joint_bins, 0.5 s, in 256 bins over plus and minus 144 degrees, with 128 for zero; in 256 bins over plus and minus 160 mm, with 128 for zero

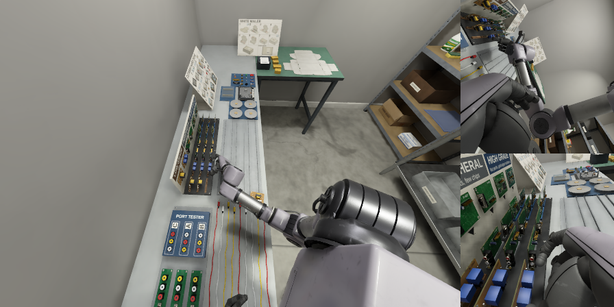R joints -7 5 99 -22 -48 95, 499 -341 47, 59 29 -75, 37 -93 -7, 32, tips 15 14 110, 24 78 111, 5 44 73, -11 40 65, -27 38 59. L joints -52 23 141 109 -74 12, 65 53 235, -60 -77 22, -75 64 19, 96, tips 15 12 123, 26 -105 124, 5 -106 125, -16 -106 122, -40 -102 103. Torso joints 563. Base. Head -57 57. Camera 198 -59 805, 29 -46 -84, -84 -54 0

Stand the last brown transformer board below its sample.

125 138 142 143 87 144 85 129 128 128 128 128 128 128 128 128 128 128 129 128 128 128 128 128 128 128 128 128 255 128 128 128 128 128 128 128 128 128 128 128 128 128 128 128 128 128 128 128 128 128
